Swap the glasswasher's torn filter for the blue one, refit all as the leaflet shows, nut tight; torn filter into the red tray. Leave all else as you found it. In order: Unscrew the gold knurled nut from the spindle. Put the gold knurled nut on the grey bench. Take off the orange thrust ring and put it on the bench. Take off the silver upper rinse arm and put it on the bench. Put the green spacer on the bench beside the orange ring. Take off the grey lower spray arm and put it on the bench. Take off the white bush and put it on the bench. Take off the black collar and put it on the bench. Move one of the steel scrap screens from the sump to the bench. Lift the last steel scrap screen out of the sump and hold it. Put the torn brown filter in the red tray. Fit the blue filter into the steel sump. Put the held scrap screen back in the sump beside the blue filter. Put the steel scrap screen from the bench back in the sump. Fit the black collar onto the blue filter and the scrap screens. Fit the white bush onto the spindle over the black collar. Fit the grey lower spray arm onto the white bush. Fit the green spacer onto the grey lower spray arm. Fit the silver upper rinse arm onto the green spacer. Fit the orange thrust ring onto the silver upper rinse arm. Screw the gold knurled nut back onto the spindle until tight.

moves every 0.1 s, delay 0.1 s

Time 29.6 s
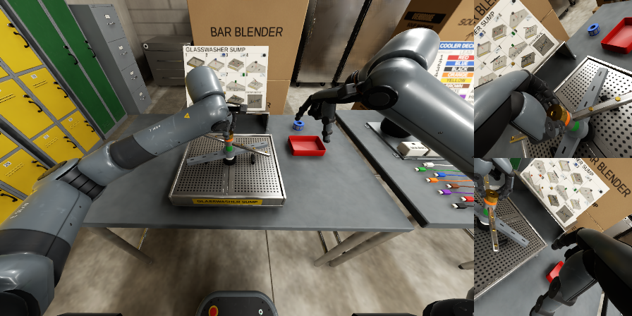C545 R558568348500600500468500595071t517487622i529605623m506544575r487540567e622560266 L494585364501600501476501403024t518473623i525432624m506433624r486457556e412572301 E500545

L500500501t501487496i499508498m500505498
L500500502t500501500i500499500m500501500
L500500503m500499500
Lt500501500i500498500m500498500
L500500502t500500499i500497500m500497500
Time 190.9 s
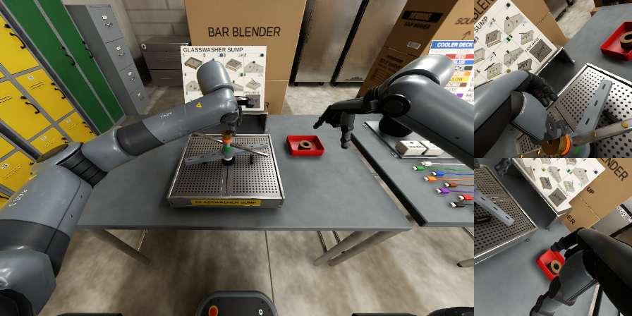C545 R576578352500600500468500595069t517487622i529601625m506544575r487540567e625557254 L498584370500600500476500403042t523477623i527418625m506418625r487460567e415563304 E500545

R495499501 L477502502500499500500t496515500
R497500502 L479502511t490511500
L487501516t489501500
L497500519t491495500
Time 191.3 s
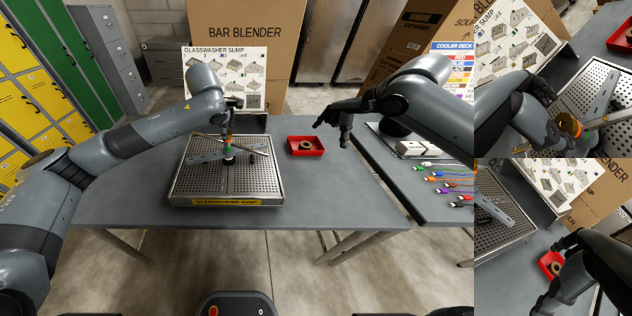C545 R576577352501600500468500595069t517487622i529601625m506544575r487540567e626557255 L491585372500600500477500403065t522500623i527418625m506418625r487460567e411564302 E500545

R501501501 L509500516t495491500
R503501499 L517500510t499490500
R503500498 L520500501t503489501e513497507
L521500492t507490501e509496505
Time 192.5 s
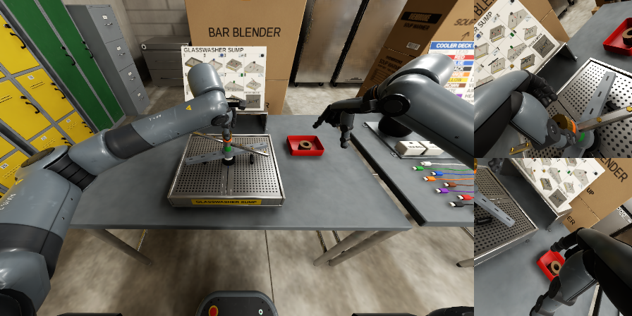C545 R576577352501600500468500595069t517487622i529601625m506544575r487540567e626557255 L493585370500600500476501403062t525497623i527418625m506418625r487460567e411564302 E500545

R500501501 L499501501t494498500
R502500499 L502500500t497494500
L502500499t499492500
R501500499 Lt500491500
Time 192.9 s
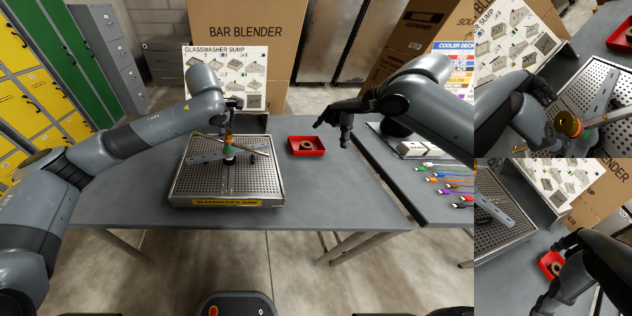C545 R576577352501600500468501595069t517487622i529601625m506544575r487540567e626557254 L492585370500600500476500403061t516496623i527418625m506418625r487460567e410564301 E500545

L501500500t501491500
L501500502t501491500
L498500508t502491500
L497500515t502490500
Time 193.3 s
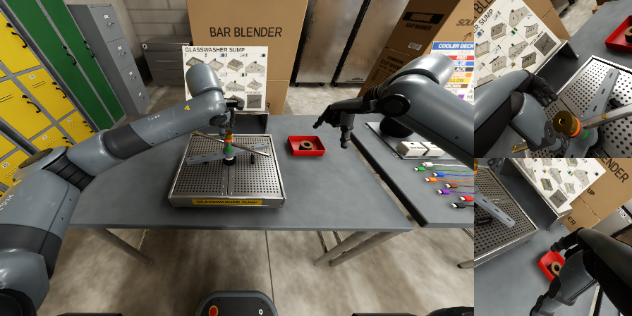C545 R576577352501600500468500595069t517487622i529601625m506544575r487540567e626557254 L492585370500600500476500403059t515494623i527418625m506418625r487460567e411564302 E500545

L501500518t503488500
L509500517t504487500
L516500510t505488500
L521499501t506493500
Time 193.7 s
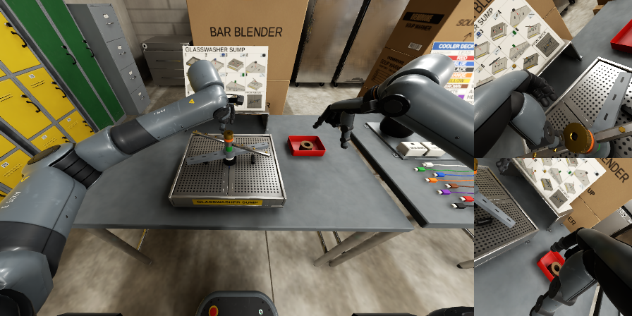C545 R577577352501600500468501595069t517487622i529601625m506544575r487540567e627557254 L493585377500600500476500403050t514485623i527418625m506418625r487460567e414563303 E500545

L519500492
R500499499 L512501485t505504501
L503501482t503508501
L495501482t501512502
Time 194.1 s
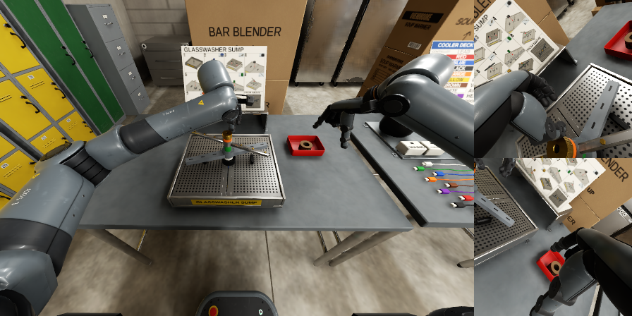C545 R576577352501600500468501595069t517487622i529601625m506544575r487540567e626557254 L499585373500600500476500403040t520475623i527418625m506418625r487460567e417563305 E500545

L487502486t498515501
R498499500 L480502492t494517501
R497499500 L478501500t493515500
L479502507t492510500
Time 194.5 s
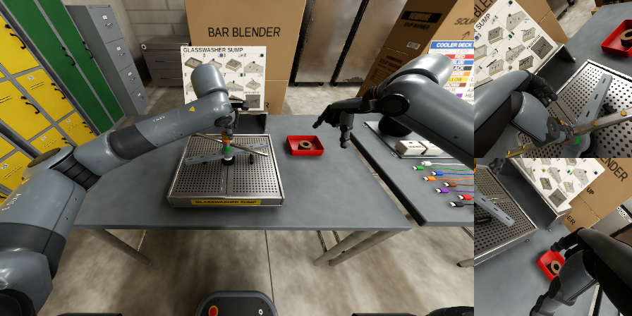C545 R576577352500600500468500595069t517487622i529601625m506544575r487540567e625557255 L495585369500600500476501403056t526491624i527418625m506418625r487460567e412565303 E500545

L486502515500500500500t491501499
L495500520t493497499e502495502
R503501500 L509499520t496495500
L519499516t500494500
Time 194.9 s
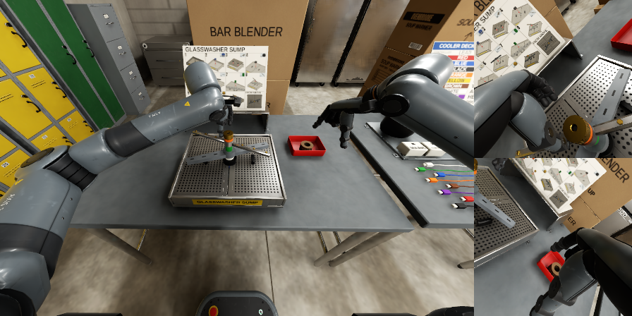C545 R576577352501600500468501595069t517487622i529601625m506544575r487540567e626557254 L491585375500600500477500403060t514495623i527418625m506418625r487460567e411564302 E500545

R501500499 L528500506t504494501
R501500499 L532500493t506495501
L523501475t508498501
L504500465
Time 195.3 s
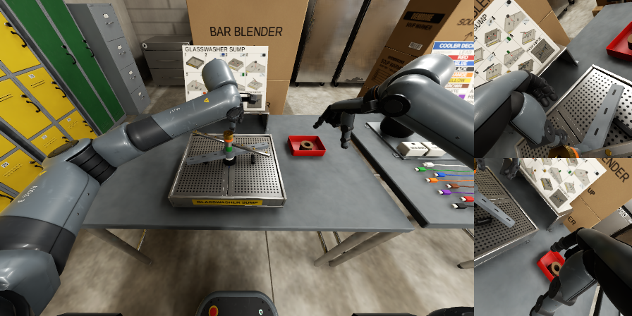C546 R577577351501600500468501595069t517487622i529601625m506544575r487540567e626557254 L502585376500600500476500403053t516487624i527418625m506418625r487460567e420562306 E500545

L484499475t500501500
R496498500 L472500490
L474501503e482498491
R500501501 L481501512e489495495
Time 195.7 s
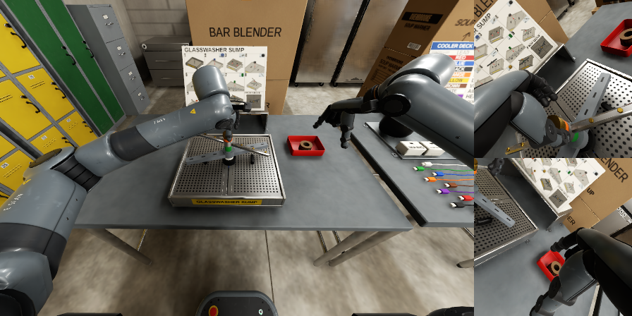C545 R576577352501600500468500595069t517487622i529601625m506544575r487540567e626557254 L495585368500600501476501403055t519490624i527418625m506418625r487460567e413565303 E500545

L488500518t497497500
L493500522t498493500
L505500523t499490500
L517501519t502490500
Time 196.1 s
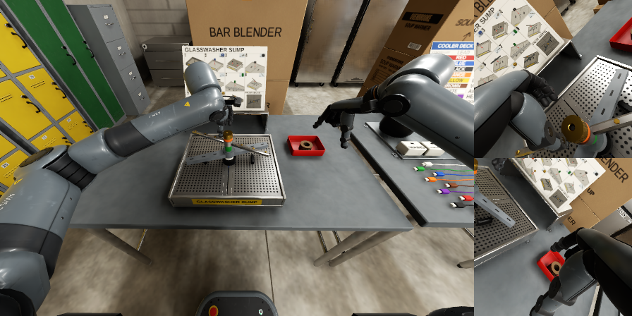C545 R576577352501600500468500595069t517487622i529601625m506544575r487540567e626557254 L491585375500600500477500403058t514493624i527418625m506418625r487460567e411563302 E500545

L528500507t503493500
L533500493t504496500
L521500476t504501500
L502500467t502503500
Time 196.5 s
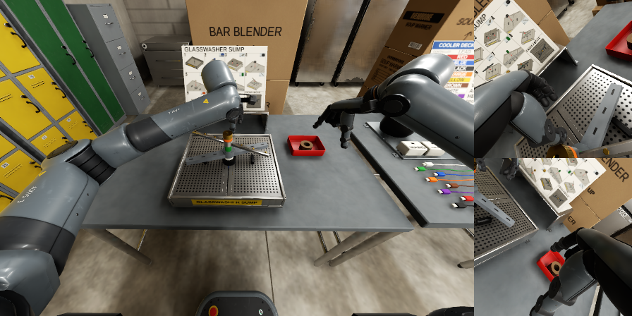C545 R576577352501600500468501595069t517487622i529601625m506544575r487540567e626557254 L502585375500600500476500403049t516484623i527418625m506418625r487460567e419563306 E500545

L484500476t500504500
L475500491t499504500
L476500503
L481500512
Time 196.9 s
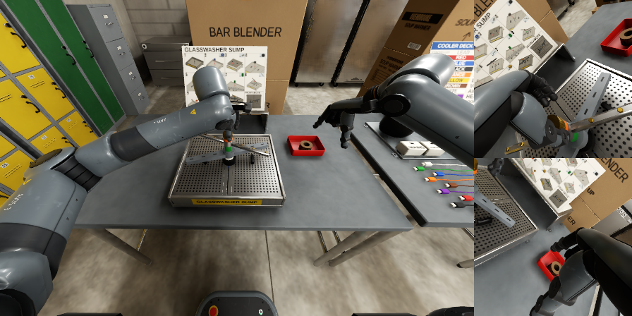C545 R576577352501600500468500595069t517487622i529601625m506544575r487540567e626557254 L496585367500600501477501403055t519490624i527418625m506418625r487460567e413565303 E500545

L487500519e496493499
L492500523t498493500e503494503
L504499523t499491500
L518500519t501491500
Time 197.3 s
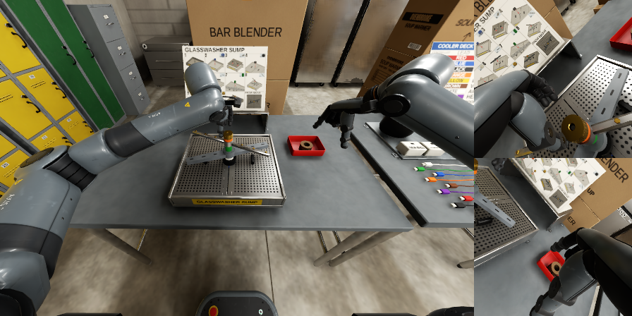C545 R576577352501600500468500595069t517487622i529601625m506544575r487540567e626557254 L491585375500600500477500403057t515492623i527418625m506418625r487460567e411563302 E500545

L529499508
L532499493t505496501
L521500476t504501501
L502500465t502503500
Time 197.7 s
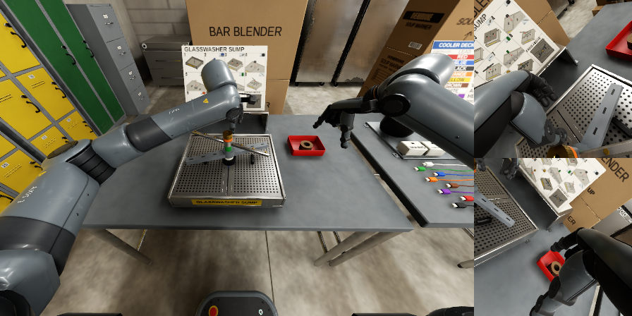C545 R576577352501600500468501595069t517487622i529601625m506544575r487540567e626557254 L501585375500600500476500403050t516484624i527418625m506418625r487460567e419563306 E500545

L481498469t500504500
L470497478e469500484
L479498488
L493499496
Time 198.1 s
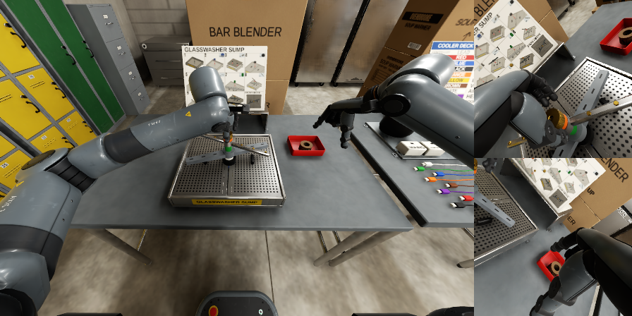C545 R576577352501600500468501595069t517487622i529601625m506544575r487540567e626557254 L494585364500600501477501403053t517488624i527418625m506418625r487460567e411565302 E500545

hold
hold
Lt500497500i500503500m500503500
Lt500492500i499508500m500508500
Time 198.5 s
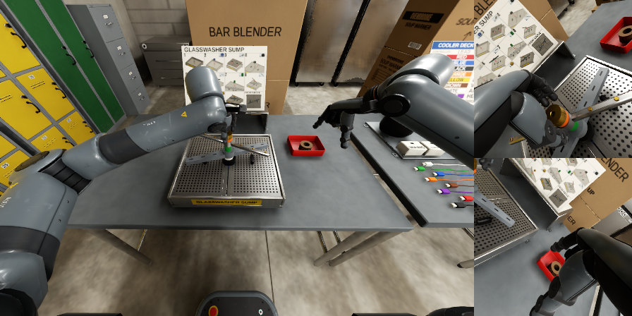C545 R576577352501600500468501595069t517487622i529601625m506544575r487540567e626557254 L493585363500600500477500403053t517488624i527418625m506418625r487460567e409565300 E500545

Lt500488500i499512500m500512500
L500500501t500489500i499512500m500512500
Lt500489500i499512500m500512500
L500500500t500492500i499506500m500505500
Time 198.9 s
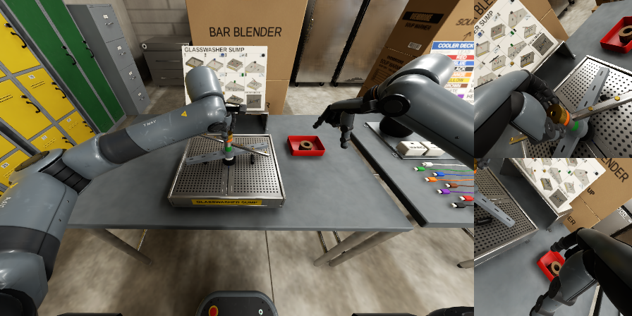C545 R576577352501600500468501595069t517487622i529601625m506544575r487540567e626557254 L493585364500600500477500403030t517477624i526430625m506431625r487460567e409565300 E500545

Lt500501499i500502499m500501499
Lt501485495i499509497m500507496r500500498
Lt503471489i499517494m500514493r500500497
Lt505462483i498522492m500519491
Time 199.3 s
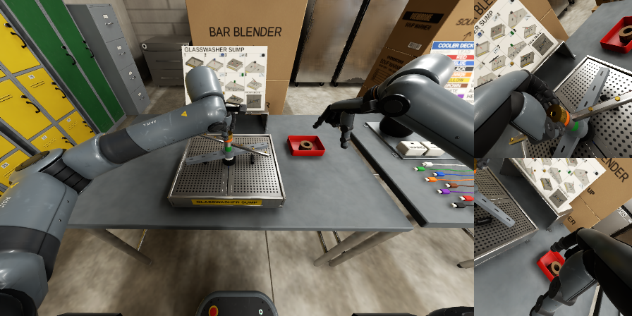C545 R576577352501600500468501595069t517487622i529601625m506544575r487540567e626557254 L493585364500600500477500403026t517475623i525432625m506433624r487460566e409565300 E500545

Lt505462483i498522492m500519492r500500497
Lt505461483i498523492m500520492r500500497
hold
Lt505462483r500500497
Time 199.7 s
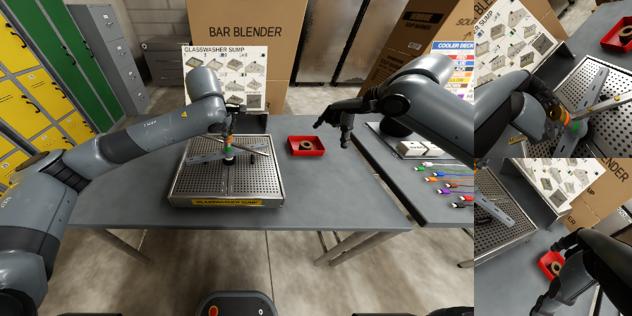C545 R576577352501600500468501595069t517487622i529601625m506544575r487540567e626557254 L493585364500600500477500403024t516473623i525432625m506433624r487460562e409565300 E500545

Lt505464485i498521493m500519492
Lt505466487i498520494m500517493r500500497
Lt505468487i498519494m500516493r500499498
Lt504470489i499518495m500515494r500499498
Lt504471489i499517494
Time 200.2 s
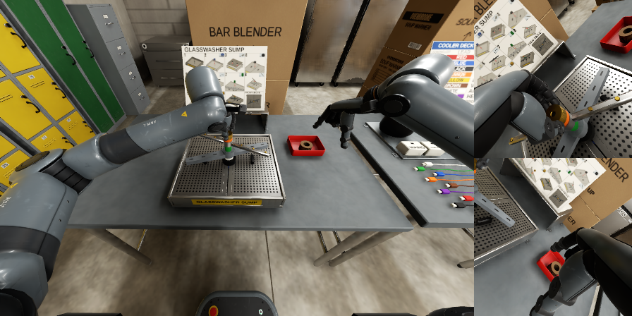C545 R576577352501600500468501595069t517487622i529601625m506544575r487540567e626557254 L493585364500600500477500403024t517474623i525432625m506433624r487459558e409565300 E500545

Lt504472491i499517495m500514495r500499499
Lt504473491i499516495
Lt504474491r500499499
Lm500513495r500499499
L499499499500504500500
L499499499500512500500t504472490m500514494
L500499499500517500500
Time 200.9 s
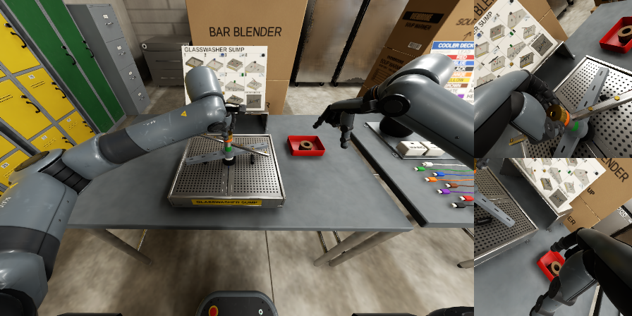C545 R576577352501600500468501595069t517487622i529601625m506544575r487540567e626557254 L493585364500600500474500403024t517474623i525432625m506433624r486458556e408565300 E500545

L500499499500518500500t502471489i499517494
L500499499500518500500
L500499499500518500500
L500499499500519500500t501469488i498519494m500515494
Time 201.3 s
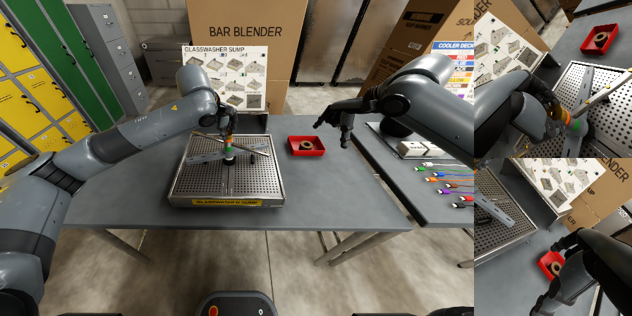C545 R576577352501600500468501595069t517487622i529601625m506544575r487540567e626557254 L493585364500600500450500413024t519474623i525432625m506434624r486457556e406565298 E500545

L500499498500519500500t500468488i498520494
L501499498500519500500t500468487m500516493
L501499498500519500500i498521493
L501499498500516500500t499469488i498520493m500515493
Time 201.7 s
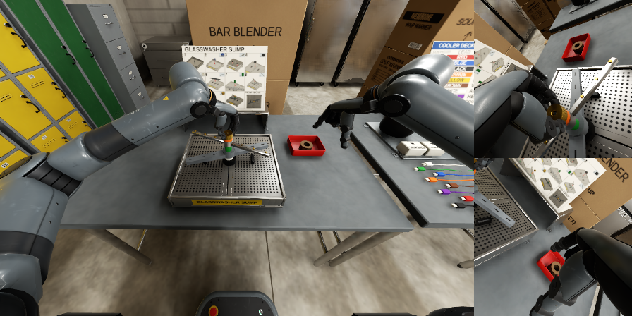C546 R576577351501600500468501595069t517487622i529601625m506544575r487540567e626557254 L493585364500600501428501431024t520473623i525432625m506434624r486457556e405565297 E500545

L501499498500511500500
L500499499500499500500t496470489m500514494
hold
hold
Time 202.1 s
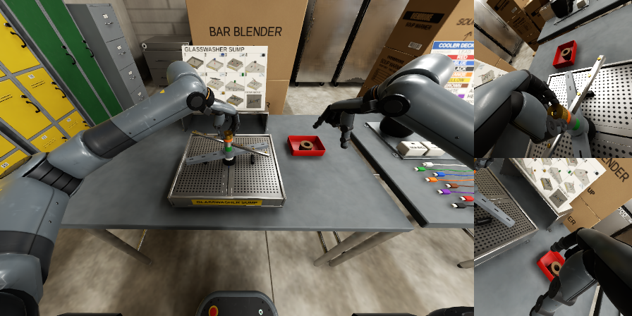C546 R576577351501600500468501595069t517487622i529601625m506544575r487540567e626557254 L493585364500600501420501439023t522473623i525431625m506435624r486457556e405565297 E500545

hold
Lt495470488i499520494
Lt497473490i499518495m500513495
L500498499t497487497i499508498m500506498
L500497499t500501500i500500499m500499500
Li500499500
Lt500501500i500499500m500498500
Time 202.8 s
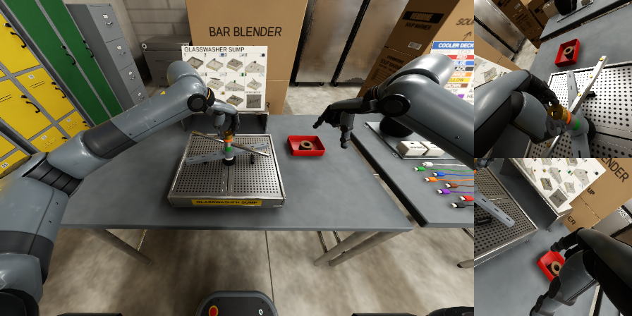C545 R576577352501600500468501595069t517487622i529601625m506544575r487540567e626557254 L493584364500600501421501438027t521475624i526430625m506433625r486457556e405565298 E500545

L500498499500501500500t500501500i500498500m500498500
Lt500503500i500497500m500497500
Lt498510500i501491500m500490500r500501504
Lt497514500i501487500m500483499r500503506
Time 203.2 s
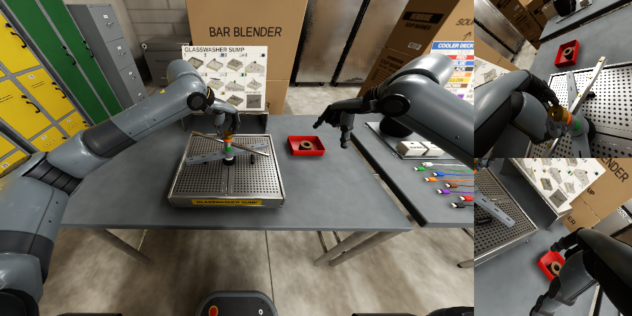C545 R576577352501600500468501595069t517487622i529601625m506544575r487540567e626557254 L493584364500600501421501439032t521477624i526427625m506430625r486457556e405564298 E500545

L499491499t497517500i502484500m500482500r500502507
L498478499t497517500i502483500m500483500r500501506
L484476498t498518500i501484500m500484500r500500504
L465482495t499518499i501488500m500483500r500500503
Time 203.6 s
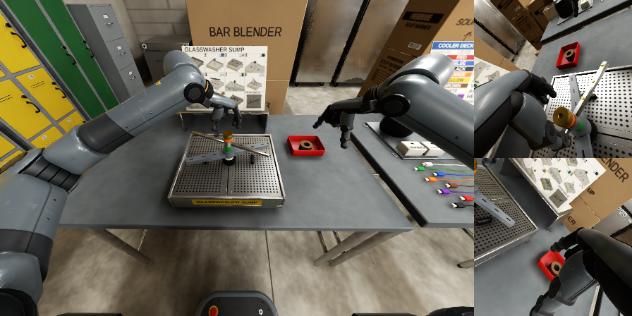C545 R576577352501600500468501595069t517487622i529601625m506544575r487540567e626557254 L492578364500600501421501439072t518497624i528407625m506409625r487460564e405563298 E500545

L451490493t500513498i501492499m500487500
L446494492t500507498i501494498
L445497492
L446497493
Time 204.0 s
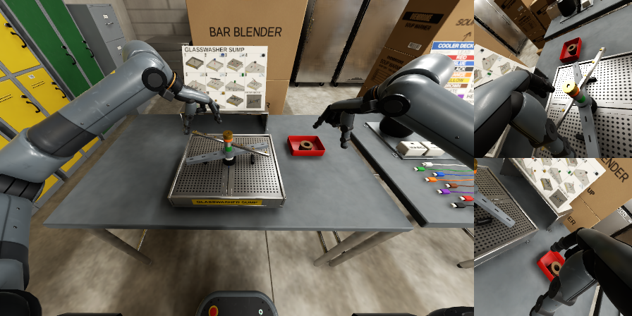C545 R576577352501600500468501595069t517487622i529601625m506544575r487540567e626557254 L471574361501600502421501439096t517512622i529396624m506394625r487460566e394560290 E500545

L447497493
L446497493e478489468
L446497492
L447496493
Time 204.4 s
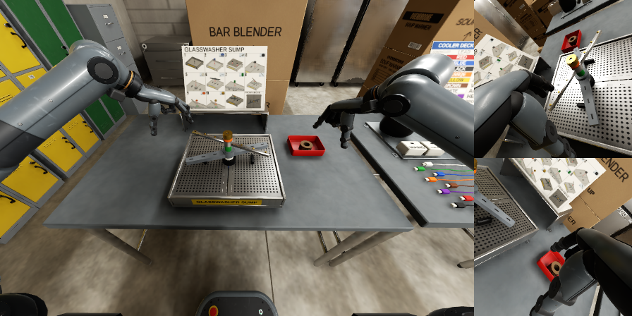C545 R576577352501600500468501595069t517487622i529601625m506544575r487540567e626557254 L447572358501600502421501439096t517513622i529394623m506393625r487460566e383557275 E500545

L455497494
L467498496
L482499498
hold
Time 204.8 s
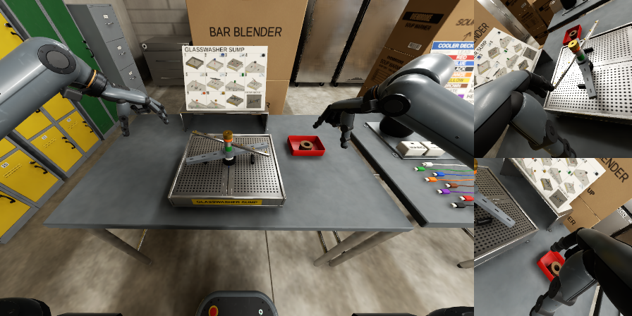C545 R576577352501600500468501595069t517487622i529601625m506544575r487540567e626557254 L429571356501600502421502439096t517513622i529394623m506393625r487460566e378554265 E500545

hold
L500500500
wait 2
L499501499
hold
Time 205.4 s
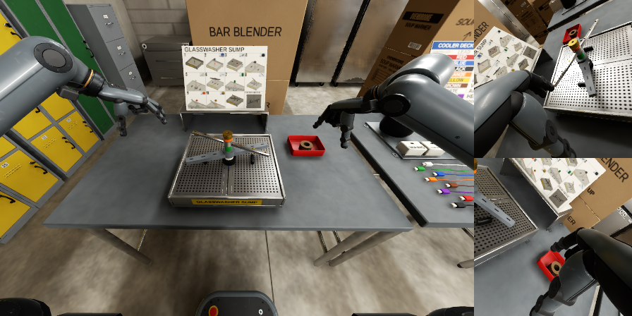C545 R576577352501600500468501595069t517487622i529601625m506544575r487540567e626557254 L428571356500600501421501439096t517513622i529394623m506393625r487460566e377554265 E500545

L500500500
hold
hold
hold
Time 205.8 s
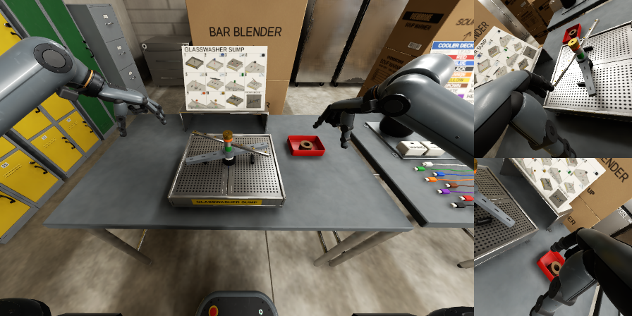C545 R576577352501600500468501595069t517487622i529601625m506544575r487540567e626557254 L428571356500600501421501439096t517513622i529394623m506393625r487460566e377554264 E500545

hold
hold
hold
hold
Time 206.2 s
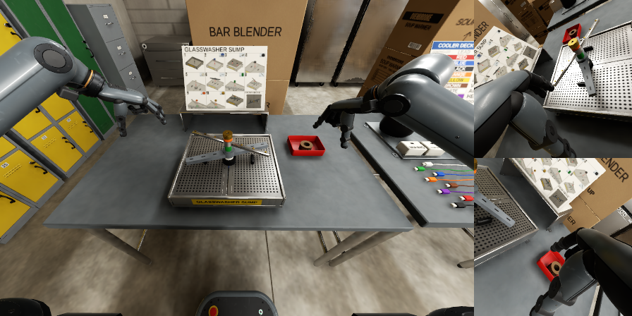C545 R576577352501600500468501595069t517487622i529601625m506544575r487540567e626557254 L428571356500600501421501439096t517513622i529394623m506393625r487460566e377554264 E500545

hold
hold
hold
hold
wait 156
done
